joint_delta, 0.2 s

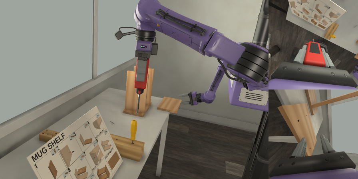R joints 71 80 36 106 -80 73 43, 404 -459 835, 93 -14 -34, 33 -6 94, 50. L joints 151 72 48 92 58 133 -17, 460 451 1244, 2 0 -100, 28 -96 1, 46. Torso joints 844. Base. Camera 236 1161 1458, 31 -89 -34, -93 -35 7

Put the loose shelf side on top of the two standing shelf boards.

R321354504316313788536500 L501500500501500501500490 B500500500
